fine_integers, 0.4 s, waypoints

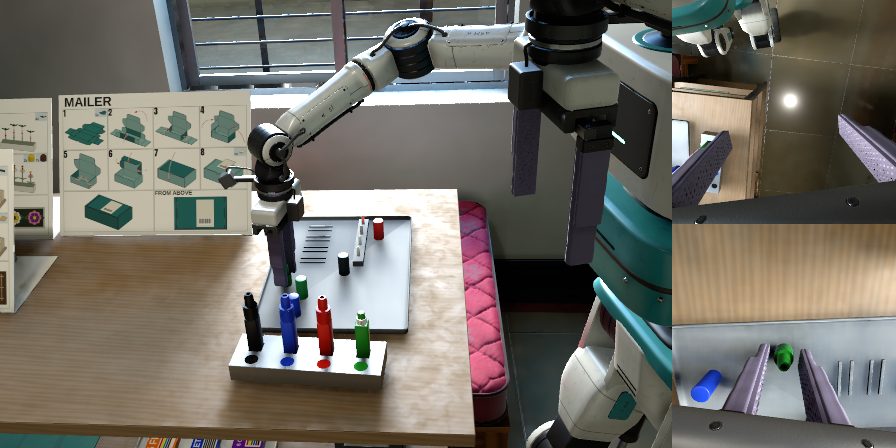R 562 -345 809, 0 0 -100, -43 -90 0, 35. L 310 207 1200, 0 0 -100, 0 100 0, 128. Base. Camera 599 831 1591, -10 -86 -51, -99 16 -7
56225,-34450,80916,30619,-6991,40,3530,31022,20740,120008,-28,31411,-11,12800,0,0,0

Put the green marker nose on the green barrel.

56222,-34451,80416,30623,-6992,70,30,31026,20743,120005,-28,31413,-12,12800,3,-2,0
